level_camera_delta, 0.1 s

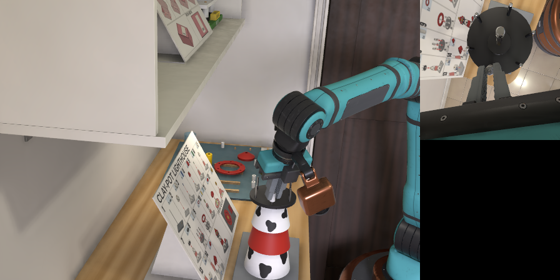R 162 545 1051, -12 94 32, 94 0 35, 12. Camera 1557, 1 37 93, 100 -3 0

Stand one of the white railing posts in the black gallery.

R500507499500500500488
